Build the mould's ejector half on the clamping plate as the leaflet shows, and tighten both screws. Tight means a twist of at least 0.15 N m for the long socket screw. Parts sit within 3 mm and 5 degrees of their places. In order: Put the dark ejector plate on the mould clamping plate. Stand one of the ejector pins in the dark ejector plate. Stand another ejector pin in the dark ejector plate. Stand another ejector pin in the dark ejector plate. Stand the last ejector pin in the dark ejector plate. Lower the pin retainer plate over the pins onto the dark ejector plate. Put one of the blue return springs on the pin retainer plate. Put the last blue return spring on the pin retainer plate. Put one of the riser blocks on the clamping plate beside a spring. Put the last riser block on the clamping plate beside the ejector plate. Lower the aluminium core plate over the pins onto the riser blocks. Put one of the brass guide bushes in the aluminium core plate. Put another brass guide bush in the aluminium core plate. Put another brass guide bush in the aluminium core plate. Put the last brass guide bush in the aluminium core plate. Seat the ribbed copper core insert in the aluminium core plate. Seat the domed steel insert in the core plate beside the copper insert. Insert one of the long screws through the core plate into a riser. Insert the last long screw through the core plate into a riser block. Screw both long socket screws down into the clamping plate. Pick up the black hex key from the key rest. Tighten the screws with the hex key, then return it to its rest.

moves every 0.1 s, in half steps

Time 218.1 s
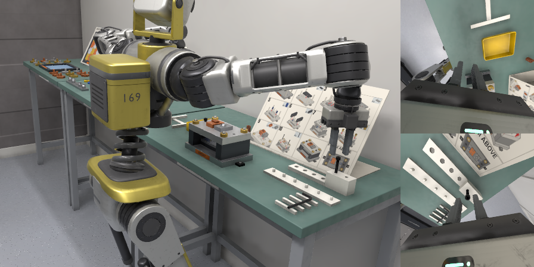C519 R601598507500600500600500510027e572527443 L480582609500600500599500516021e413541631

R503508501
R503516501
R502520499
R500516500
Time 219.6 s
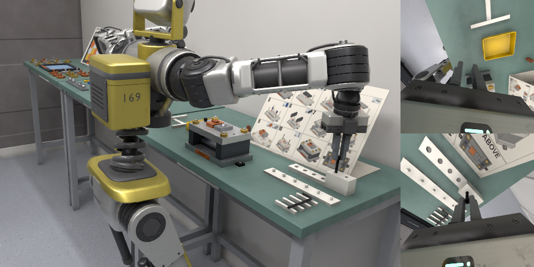C519 R601601507500600500600500510012e572528443 L480582609500600500599500516021e413541631

R500436500
R495414504
R477412513e490464502
R456426525e491460510
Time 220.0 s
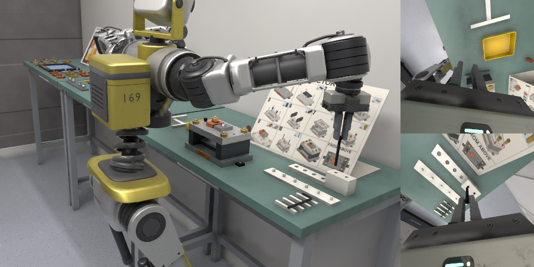C519 R599585508500600500600500510012e570523442 L480582609500600500599500516021e413541631

R431450543
R409472555
R398488559
R395492562
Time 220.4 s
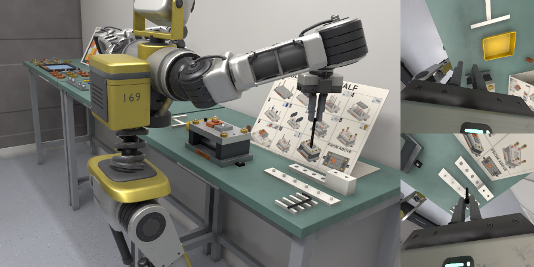C519 R581577519501600500599499510012e570516448 L480582609500600500599500516021e413541631

R395494562e500466558
R395494562e497462567
R395494562e495464574 L500500500
R393494563e491466580
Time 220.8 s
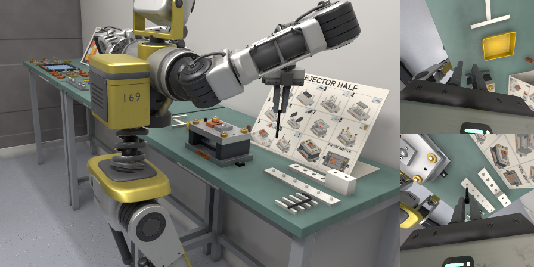C519 R559576532501600499600499510012e570509462 L480582609500600500599500516021e413540631

R393494563e483468587
R397494562e478470589
R411498554e477476581
R429502543
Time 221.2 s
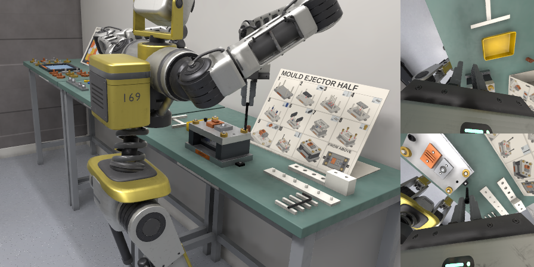C519 R537575545501600499599499510012e565502481 L480582609500600500599500516021e413540631

R455512527
R480520514
R495516504
hold
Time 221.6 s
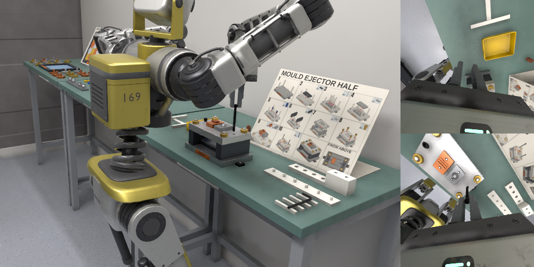C519 R531578549500600500600500510012e563502488 L480582609500600500599500516021e413540631

hold
hold
R503500501
hold
hold
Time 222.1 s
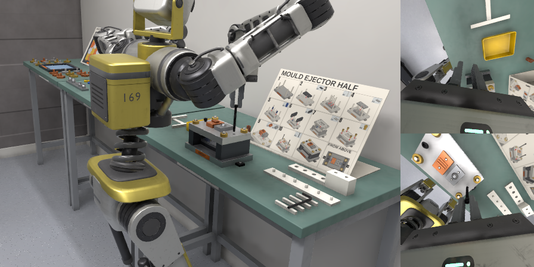C519 R531578549500600500600500510012e564502488 L480582609500600500599500516021e413540631

R502502499
R502506499
R500512500
R500514500
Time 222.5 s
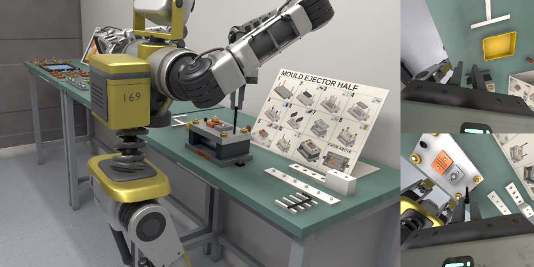C519 R531580549500600500600500510012e564503488 L480582609500600500599500516021e413540631

R500514500
R500510500
hold
hold
hold
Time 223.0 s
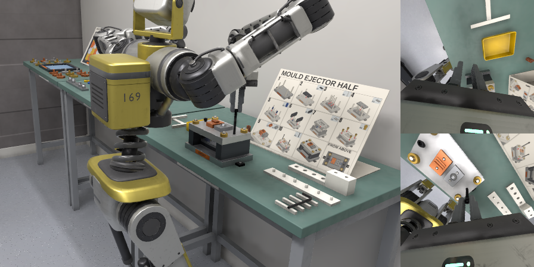C519 R531582549500600500600500510012e564504489 L480582609500600500599500516021e413540631

R500514500
R500530500
R500546500
R500554500
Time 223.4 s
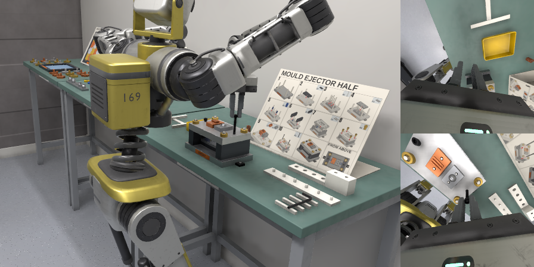C519 R531587549500600500599500510012e565506491 L480582609500600500599500516021e413540631

R500554500
R500550500
R500536500e500510513
R500522500
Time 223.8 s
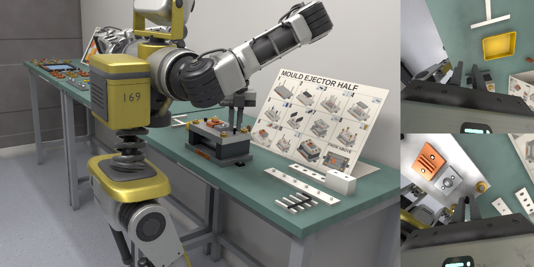C519 R531598549500600500600500510012e566510495 L480582609500600500599500516021e413541631

hold
R500502500
hold
hold
R502500499500500500510 L505496496
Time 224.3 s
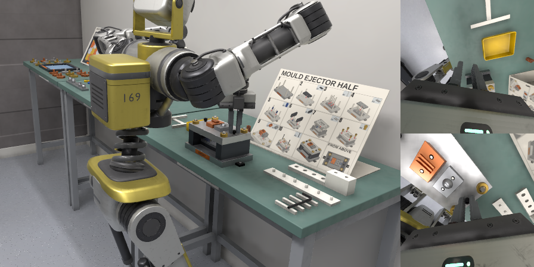C519 R531599549500600500600500510012e566510495 L480582609500600500599500516021e413541631

R502500499500500500509 L514492491
L534500477
R500500500500496500500 L554514461e569442519
R498502501500482500500 L568526443e599428519
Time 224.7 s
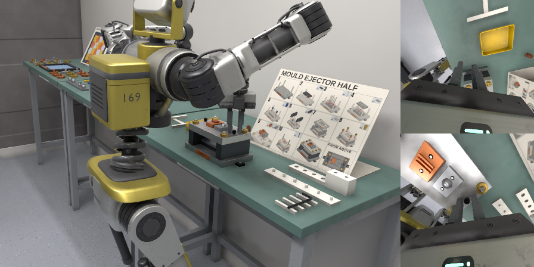C519 R531599549500600500599500511021e566511495 L487583604500600500599500516021e422533634

R497506499500468500500 L575530427e624426512
R497504499500474500500 L575532415e639438502
L568534413e639452489
L554542427e620474483
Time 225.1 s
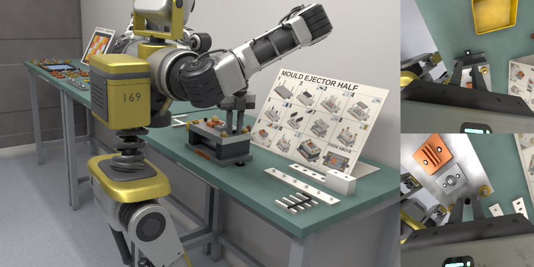C519 R531600548500600500596500527021e567512495 L503589588500600501599500516021e450519635

R500500500 L539550445e594496484
L522546468497500499500e559510491
L510536488e527512498
L501518497
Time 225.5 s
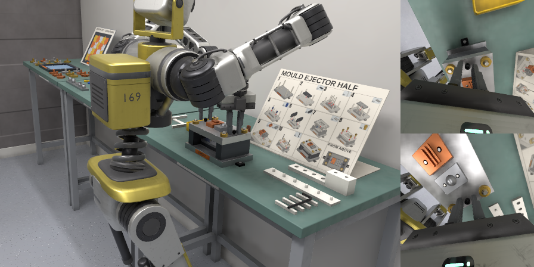C519 R531600548500600500596500527021e567512495 L508599580500600500599500516021e465519632

L500506500
hold
hold
R502500499500548500487 L500500500500546500486
